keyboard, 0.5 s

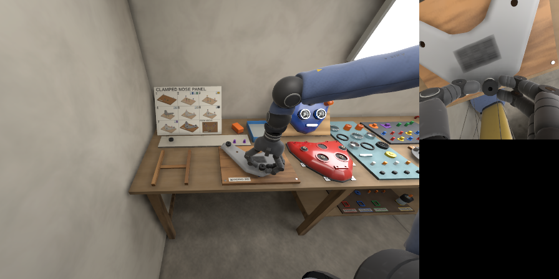R 232 528 438, 0 100 0, 91 0 -40, 31, tips 0 -28 158, 15 26 160, -15 26 160. Base. Camera 600, 0 64 77, 100 0 0

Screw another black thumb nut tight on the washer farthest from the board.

> r1 s1 q51
